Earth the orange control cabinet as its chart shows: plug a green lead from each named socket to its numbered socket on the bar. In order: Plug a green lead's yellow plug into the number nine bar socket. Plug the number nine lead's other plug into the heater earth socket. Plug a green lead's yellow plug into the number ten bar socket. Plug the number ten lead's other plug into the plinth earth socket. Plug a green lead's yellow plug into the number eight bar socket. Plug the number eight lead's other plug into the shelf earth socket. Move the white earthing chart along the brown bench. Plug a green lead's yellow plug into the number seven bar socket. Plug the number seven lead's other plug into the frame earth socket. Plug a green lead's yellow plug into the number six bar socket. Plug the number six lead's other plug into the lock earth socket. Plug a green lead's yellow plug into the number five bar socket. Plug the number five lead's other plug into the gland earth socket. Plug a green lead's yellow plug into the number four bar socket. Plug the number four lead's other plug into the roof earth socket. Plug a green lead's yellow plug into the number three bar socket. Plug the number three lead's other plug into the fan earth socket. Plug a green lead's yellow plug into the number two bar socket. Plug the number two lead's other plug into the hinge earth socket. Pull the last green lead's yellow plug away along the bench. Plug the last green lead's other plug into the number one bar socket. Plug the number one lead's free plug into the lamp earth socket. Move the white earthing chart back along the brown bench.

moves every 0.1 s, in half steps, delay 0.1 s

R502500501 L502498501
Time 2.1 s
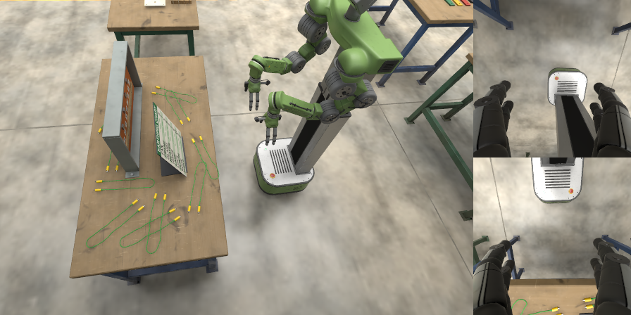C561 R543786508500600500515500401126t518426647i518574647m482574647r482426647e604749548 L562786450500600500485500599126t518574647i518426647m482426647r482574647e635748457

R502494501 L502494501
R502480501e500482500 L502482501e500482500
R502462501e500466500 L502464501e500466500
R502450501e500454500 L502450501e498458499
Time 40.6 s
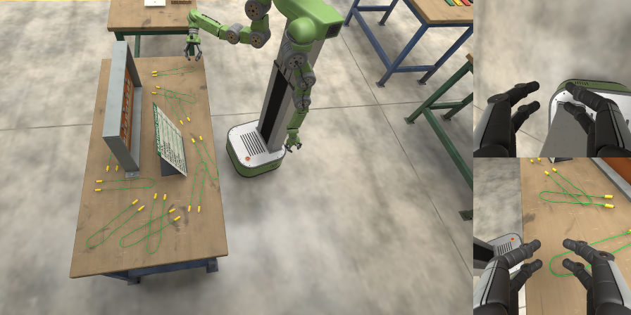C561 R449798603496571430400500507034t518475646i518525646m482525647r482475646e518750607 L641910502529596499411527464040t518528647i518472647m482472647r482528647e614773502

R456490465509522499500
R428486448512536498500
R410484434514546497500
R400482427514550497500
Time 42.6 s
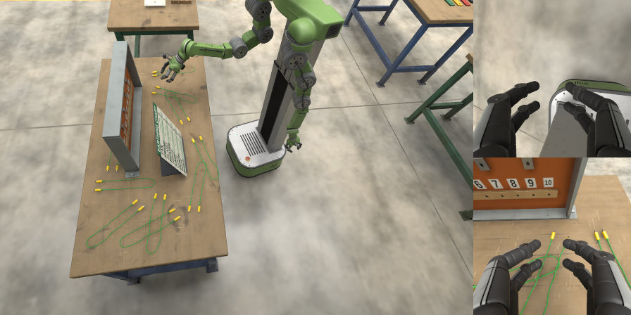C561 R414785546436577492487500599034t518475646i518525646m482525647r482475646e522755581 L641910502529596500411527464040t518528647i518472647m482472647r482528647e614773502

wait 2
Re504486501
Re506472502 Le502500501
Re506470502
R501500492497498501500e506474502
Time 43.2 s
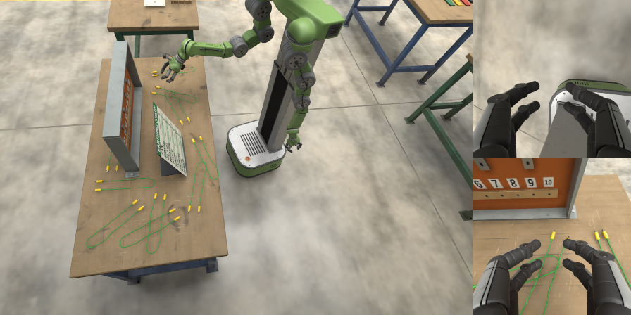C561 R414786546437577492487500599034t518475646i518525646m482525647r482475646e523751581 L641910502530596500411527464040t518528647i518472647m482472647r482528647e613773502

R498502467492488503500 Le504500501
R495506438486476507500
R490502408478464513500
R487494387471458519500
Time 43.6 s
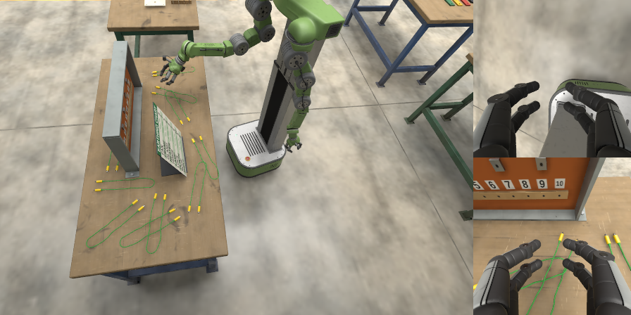C561 R413786536436573479475506597034t518475646i518525646m482525647r482475646e522751581 L641910502529596500411527464040t518528647i518472647m482472647r482528647e614773502

R485484377466458525500
R481474380461462532500
R475460395458472541500
R465452421458486546500
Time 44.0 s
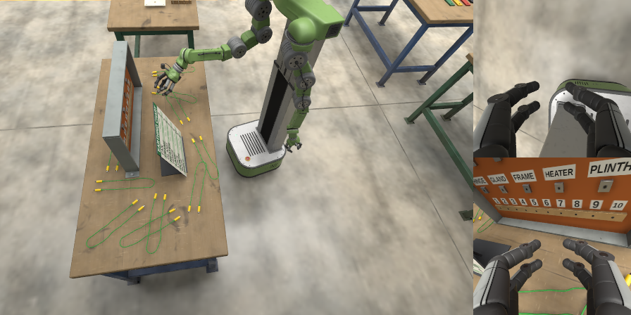C561 R409782510434551445447520582034t518475646i518525646m482525647r482475646e519756578 L641910502529596500411527464040t518528647i518472647m482472647r482528647e614773502

R454454460462506545500
R451466493471520540500
R462484513483522527500
R477498521492520514500e498492495
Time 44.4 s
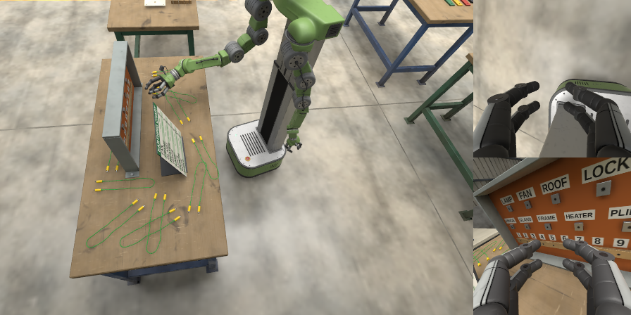C561 R398773503420515442446522581034t518475646i518525646m482525647r482475646e516761576 L641910502529596500411527464040t518528647i518472647m482472647r482528647e614773502

R484504524497518507500e497472497 Le494502500
R480504522497516507500e490448492 Le500500500
R483506521497516507500
R485504522497516507500
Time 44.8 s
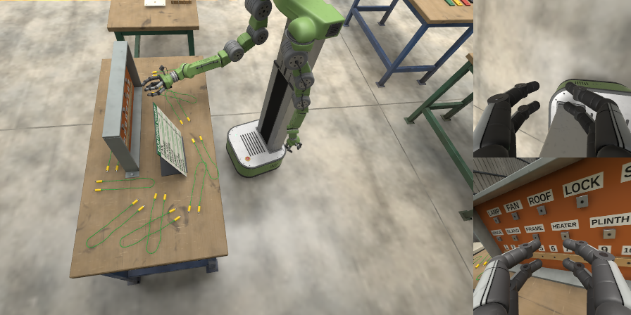C561 R394774507414510451453521586034t518475646i518525646m482525647r482475646e514751574 L641910502529596500411527464040t518528647i518472647m482472647r482528647e613773502

R485510531498520506500
R479526552504532501500e480458485 Le502500501
R476544570508542497500e484486485
R484564584513546490500e490506487
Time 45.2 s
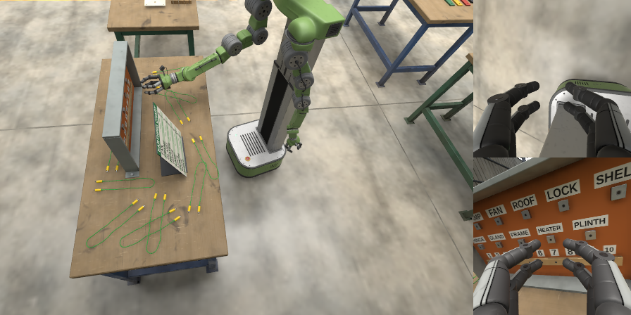C561 R390777516406507468469520593034t518475646i518525646m482525647r482475646e511744572 L641910502530596500411527464040t518528647i518472647m482472647r482528647e614773502

R494578590517550485500e492510488
R508584587519548480500e492512488
R518580578519542475500e496512490
R522566563516532476500e499512493
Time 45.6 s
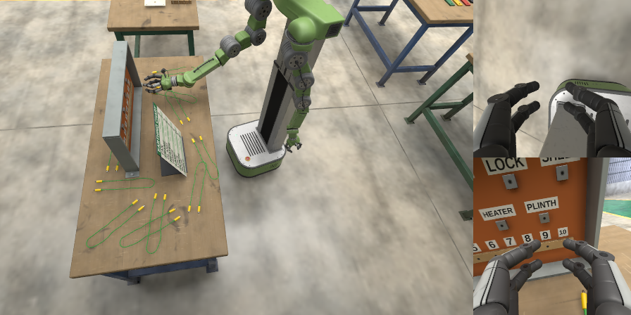C561 R390794535402520502504509599034t518475646i518525646m482525647r482475646e510747570 L640910502529596500411527464040t518528647i518472647m482472647r482528647e615773502

R520550547512524481500e498510495 Le496500500
R513530527507514488500e497506497
R506512511e499502497
R501502503501502498500
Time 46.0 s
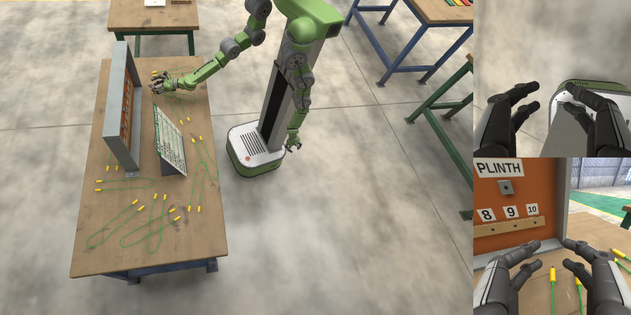C561 R393803544406531518519500598034t518475646i518525646m482525647r482475646e510749569 L641910502529596500411527464040t518528647i518472647m482472647r482528647e614773502

hold
Rm500499500
R503508499t500504500i500495500m500495500r500505500
R506518496e504522501
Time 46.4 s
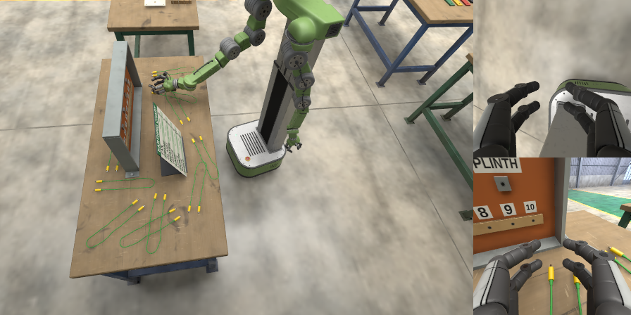C561 R393803544407531518519500598034t518475646i518525646m482525647r482475646e509749569 L641910502529596500411527464040t518528647i518472647m482472647r482528647e614773502

R509530495500498500500t500504500i500495500m500495500e508534501 Le500500500
R508538497t500503499i500495498m500494498r500505498e506538500
R505538498t500512496i500482494m500482493r500518494e503534499 Le496500500
R505536498t500502500i500496499m500496499r500504499e501532498
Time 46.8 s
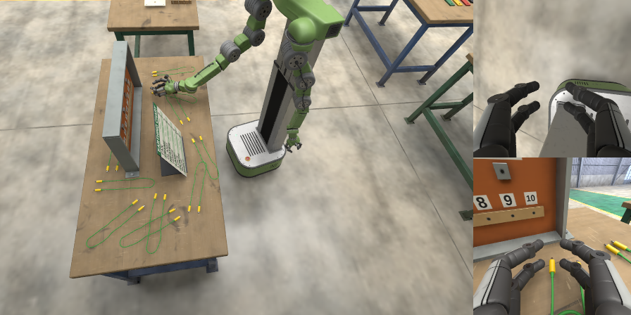C561 R395812543407531518518500598015t518483645i518515644m482514644r482485644e510756569 L641910502529596500411527464040t518528647i518472647m482472647r482528647e614773502

R503526499t500508497i500489496m500489496r500511496e500520500
R502518501t500495503i500509504m500510504r500491504e498512499 Le496500500
R501506503t500495502i500509503
R501504503r500490503
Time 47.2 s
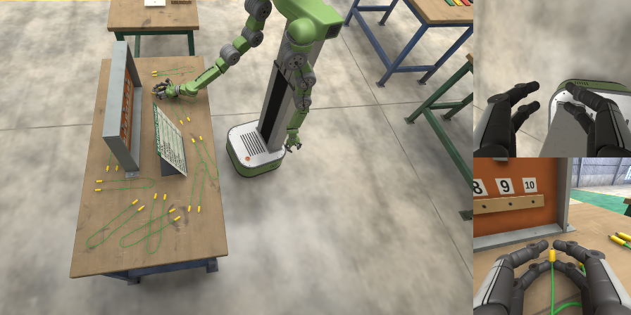C561 R395815542406531517518500598012t518485645i518513645m482513645r482487645e510759569 L641910502529596500411527464040t518528647i518472647m482472647r482528647e614773502

Ri500504501r500496501
hold
hold
hold
hold
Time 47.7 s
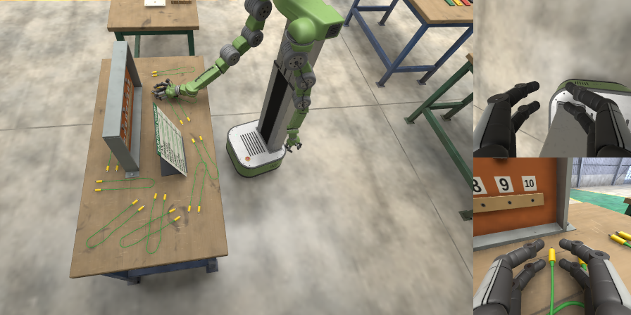C561 R395816543406531517518500598022t518481646i518519647m482519647r482481647e510759568 L641910502529596500411527464040t518528647i518472647m482472647r482528647e614773502

R501498503
hold
hold
hold
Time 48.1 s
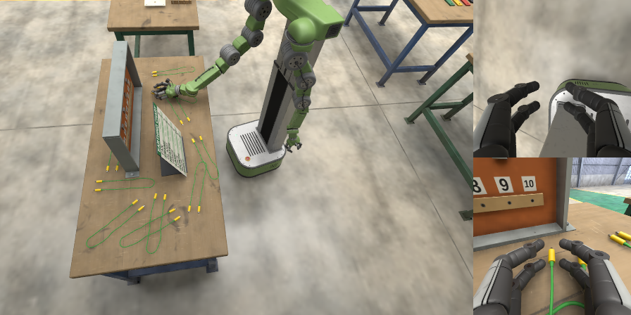C561 R395816543406531517518500598022t518481646i518519647m482519647r482481647e510759569 L641910502529596500411527464040t518528647i518472647m482472647r482528647e614773502

hold
Rm500493500r500506500
Rm500483494r500517494
Rm500483493r500517493
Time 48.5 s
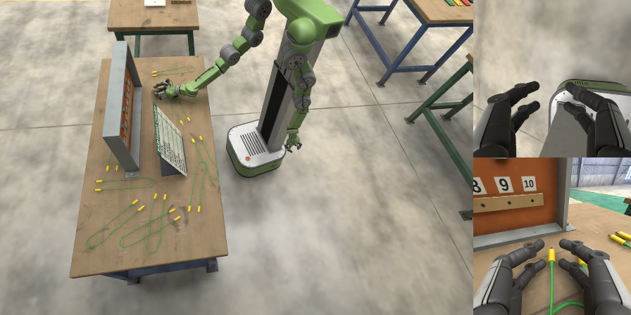C561 R395816543406531517518500598022t518481646i518519647m482512646r482487646e510759569 L641910502529596500411527464040t518528647i518472647m482472647r482528647e614773502

Rm500484492r500516492
Rm500484492r500516492
hold
hold
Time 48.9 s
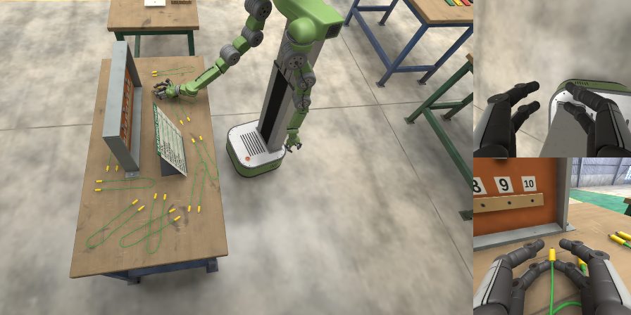C561 R395816543406531517518500598022t518481646i518519647m482509644r482491644e510759569 L641910502529596500411527464040t518528647i518472647m482472647r482528647e614773502

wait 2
R501492503
R502480501
R500464500
R500452500500500500500
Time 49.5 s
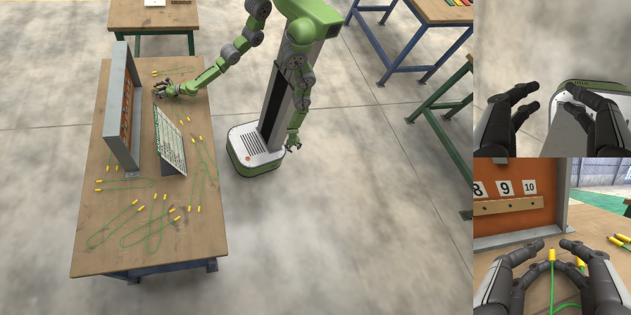C561 R395812543406531517518500598022t518481646i518519647m482509644r482491644e511758569 L641910502529596500411527464040t518528647i518472647m482472647r482528647e614773502

R501456503
R501466503
R499480502
hold
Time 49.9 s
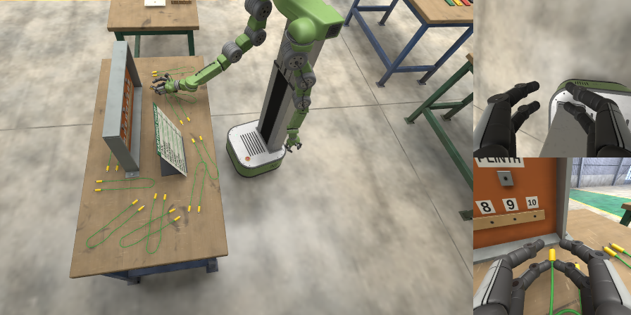C561 R395804543406531517518500598022t518481646i518519647m482509644r482491644e513755571 L641910502529596500411527464040t518528647i518472647m482472647r482528647e614773502

hold
hold
R508488486500488500500
R514476471500476500500
R519464458499468502500
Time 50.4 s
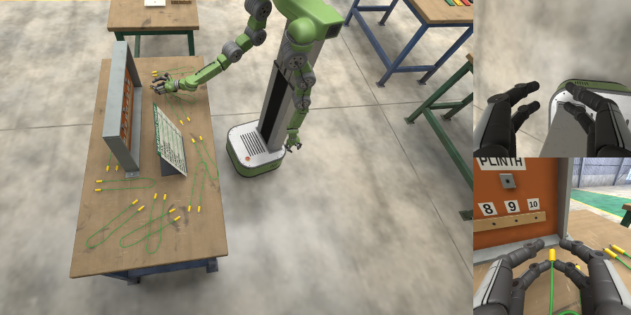C561 R396803541406531512513500599022t518481646i518519647m482509644r482491644e516755572 L641910502530596500411527464040t518528647i518472647m482472647r482528647e614773502

R515460452501464503500
R474468457501470503500
R432480466499480502500
R423490478
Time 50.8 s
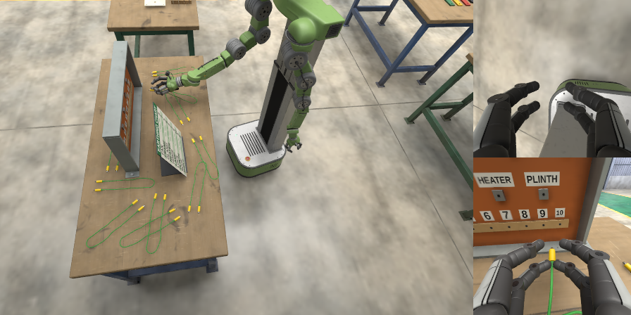C561 R394796531405530492491499600022t518481646i518519647m482508644r482491644e513752573 L641910502529596500411527464040t518528647i518472647m482472647r482528647e614773502

R442498490
R471500497
R493498501500498500500
hold
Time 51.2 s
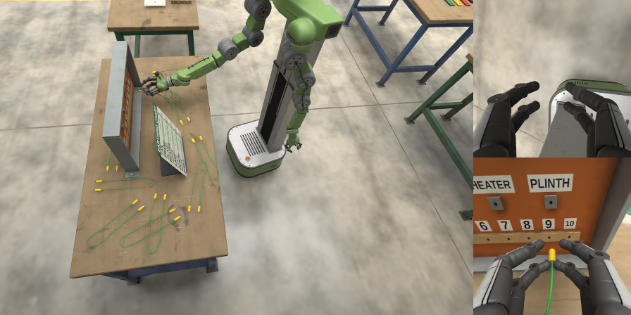C561 R383796528405530489488500599022t518481646i518519647m482508644r482491644e507750570 L640910502530596500411527464040t518528647i518472647m482472647r482528647e614773502

hold
R500500500
R496502499
R486502492
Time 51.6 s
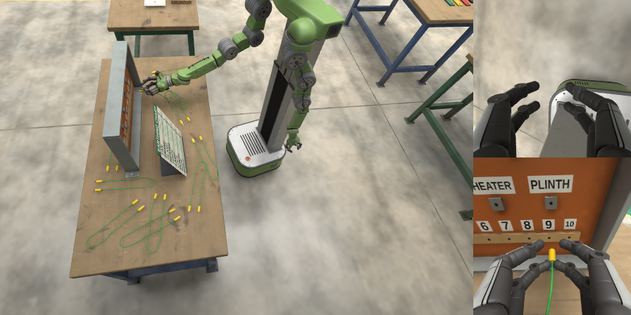C561 R384795529405530489488500599022t518481646i518519647m482508644r482491644e506750570 L641910502529596500411527464040t518528647i518472647m482472647r482528647e614773502

R477500488500498500500
R470500490
R470500494
R473498498
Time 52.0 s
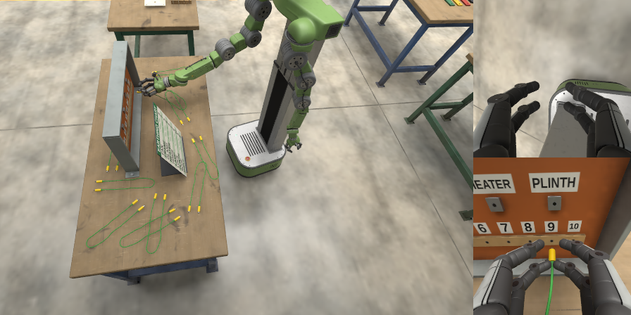C561 R378796526405530488487499599022t518481646i518519647m482508644r482491644e500750567 L641910502529596500411527464040t518528647i518472647m482472647r482528647e614773502

R479498498
R485498500
R489498500
hold
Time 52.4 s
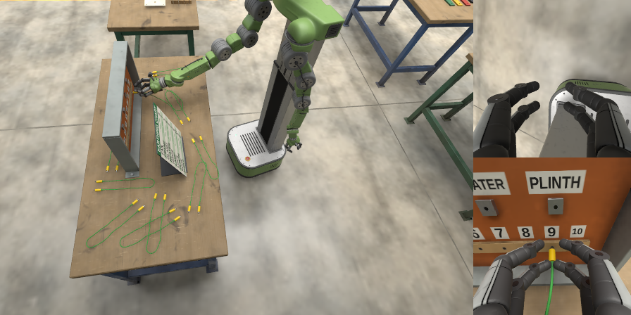C561 R374796526405530488487500599022t518481646i518519647m482508644r482491644e497749566 L641910502530596500411527464040t518528647i518472647m482472647r482528647e614773502

hold
hold
hold
hold
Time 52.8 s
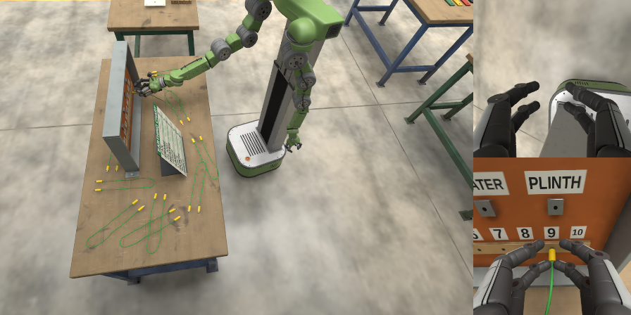C561 R374796526405530488487500599022t518481646i518519647m482509644r482491644e496749566 L641910502529596500411527464040t518528647i518472647m482472647r482528647e614773502

R492498499
R486498498
R481496499
R477496497
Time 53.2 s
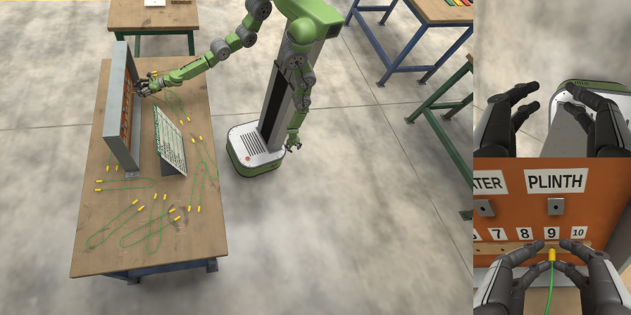C561 R373796526405530488487499599022t518481646i518519647m482508643r482491644e495748565 L641910502529596500411527464040t518528647i518472647m482472647r482528647e614773502

R477496497
R479498498
R491498501
R499496502
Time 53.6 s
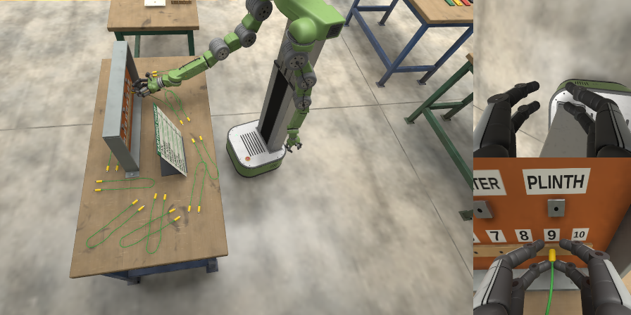C561 R371796525406531488487499599022t518481646i518519647m482509643r482491643e493748565 L641910502529596500411527464040t518528647i518472647m482472647r482528647e614773502

R506498502
R510498502
R510498502
hold
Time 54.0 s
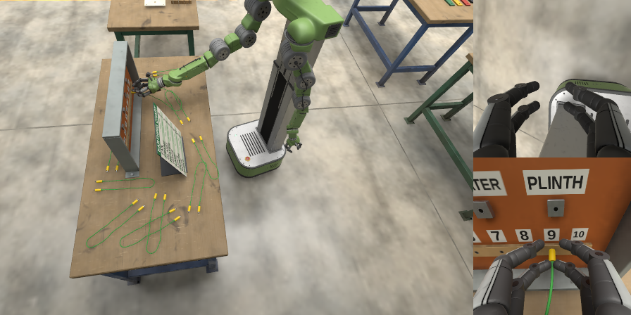C561 R372796525405530488487499599022t518481646i518519647m482508644r482491644e495748566 L640910502530596500411527464040t518528647i518472647m482472647r482528647e614773502

hold
Rt500496500i500504500m500517503r500483503
R504500501t500494500i500506500m500523503r500479503
R508498501m500525503r500476503e506506502
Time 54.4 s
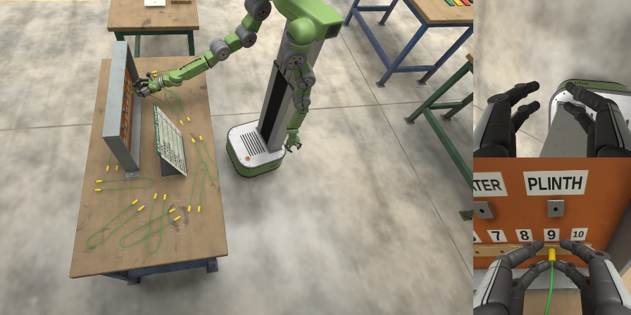C561 R372796526405530488487499599029t518477646i518522647m482519646r482480646e496749566 L641910502529596500411527464040t518528647i518472647m482472647r482528647e614773502

R512496503m500509501r500492501e513510505
R526494504m500498500r500501500e530512512
R540488507r500505500e541508516
R550488509e548504519 Le504500501
